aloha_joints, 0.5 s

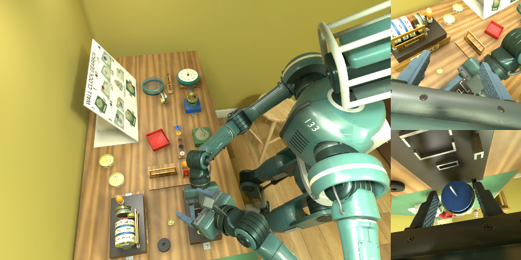R joints 49 -16 -51 69 -121 78 138, 413 246 69, -14 67 -73, -98 -21 0, 59. L joints 24 82 -14 129 -96 47 8, 458 256 228, 67 -48 -57, -58 -81 0, 80. Torso joints 394. Base. Camera 450 525 912, 1 -62 -79, -100 -4 2
[0.417, 1.436, -0.252, 2.252, -1.678, 0.822, 0.144, 0.73, 0.854, -0.272, -0.889, 1.200, -2.105, 1.363, 2.404, 0.54, 0.394, 0.000, 0.000, 0.000]

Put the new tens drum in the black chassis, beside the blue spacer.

[0.417, 1.435, -0.252, 2.252, -1.679, 0.823, 0.144, 0.73, 0.873, -0.216, -0.880, 1.295, -2.084, 1.421, 2.399, 0.60, 0.394, 0.000, 0.000, 0.000]
